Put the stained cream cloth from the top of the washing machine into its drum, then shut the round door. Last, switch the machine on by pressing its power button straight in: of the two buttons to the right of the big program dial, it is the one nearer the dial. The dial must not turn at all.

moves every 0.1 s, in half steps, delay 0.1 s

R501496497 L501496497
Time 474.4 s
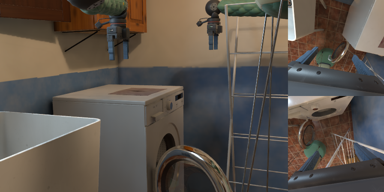C509 R592504677500600500541500591110e714451641 L472511578500600500541500591110e463459451

hold
R500496496
R497498495
R493498495501500502500
R487498493
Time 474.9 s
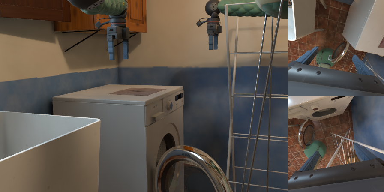C509 R592504677500600500541500591110e714451641 L472510578500600500541500591110e463459451

R482498492502500504500
R479498491
R475498491502502504500
R472498490503502505500
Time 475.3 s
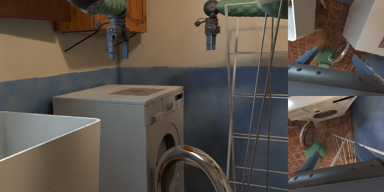C509 R588504676499600501541500591110e712451643 L472510578500600500541500591110e463459451

R469498489503502505500e472504520
R468498488503500505500e472502520
R463496486503500505500e467500523
R460496485501502506500e466496525
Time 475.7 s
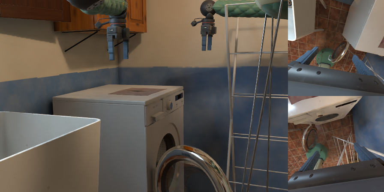C509 R582505675495600503542500591110e708452646 L472510578500600500541500591110e463459451

R457498484502502508500
R456496485504502507500 L503498496
R453494485504502507500
R454494482502502508500
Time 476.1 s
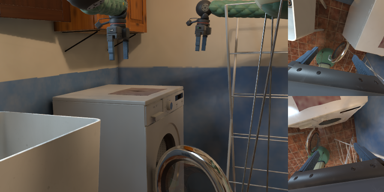C509 R573505672491599505544500590110e703452649 L472510578500600500541500591110e463459451

R453494480503502510500e462494525
R451492481503502510500e461488528
R451490481505502509500e459488529
R451490481505502509500e458490527
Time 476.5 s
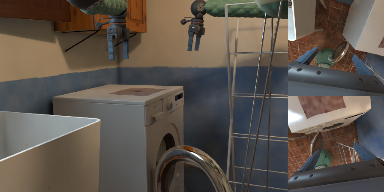C509 R562504669486599507545500589110e696450654 L472510578500600500541500591110e463459451

R450488479504502511500e458488527
R454486482503504510500e460486526
R454488482503504510500e459490525
R454486482504504511500e459486525
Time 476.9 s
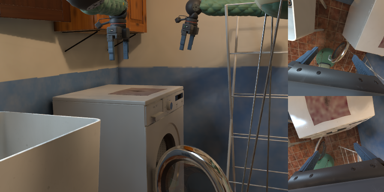C509 R552503666479597510547501588110e690447659 L472511578500600500541500591110e463459451

R457486480504504511500e462486523
R461484483504504511500e463486520
R462484484501504511500e465488519
R465484485501504511500e464488517
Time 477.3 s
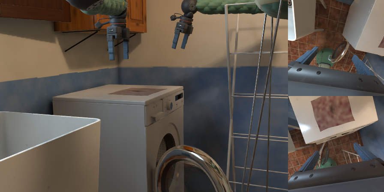C509 R542501663473595514549502587110e683442664 L472510578500600500541500591110e463459451

R467484486503504510500e466488516
R468482488504504511500e469488514
R474484489501504511500e474484514
R475482491501506511500e475486513
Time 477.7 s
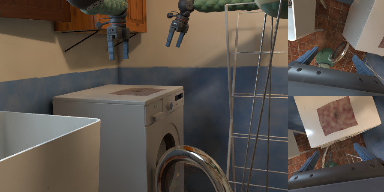C509 R535498660467593516552504585110e678435668 L472511578500600500541500591110e463459451

R479482491501506511500e479486511
R480484493501506511500e479484511
R484484495501506511500e481482511
R486484496501506511500e484484509
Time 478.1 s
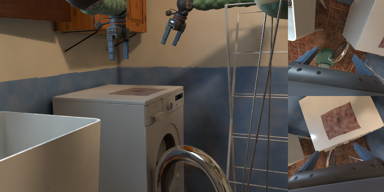C509 R529496659461590518555507583110e675428671 L472511578500600500541500591110e463459451

R491484496499506510500e488484507
R493484499499506510500e488482507
R495484503499508510500e492480507
R498488501499508510500e491484505
